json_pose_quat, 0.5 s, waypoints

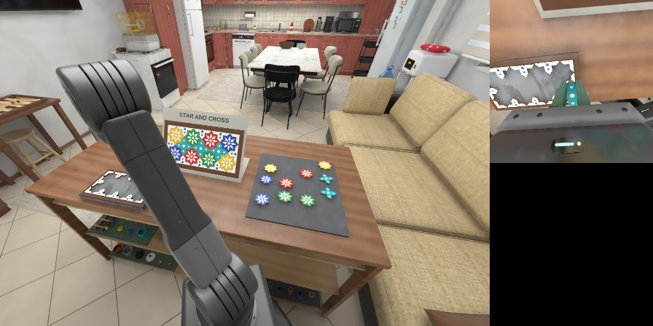R 558 255 106, 0 0 -100, -43 -90 0, 18. Base. Camera -85 -17 633, 75 -16 -64, -21 -98 0
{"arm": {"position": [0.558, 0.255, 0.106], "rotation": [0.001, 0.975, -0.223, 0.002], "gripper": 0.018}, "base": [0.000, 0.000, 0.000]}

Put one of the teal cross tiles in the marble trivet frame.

{"arm": {"position": [0.618, 0.404, 0.069], "rotation": [-0.002, 0.977, -0.213, 0.003], "gripper": 0.009}}
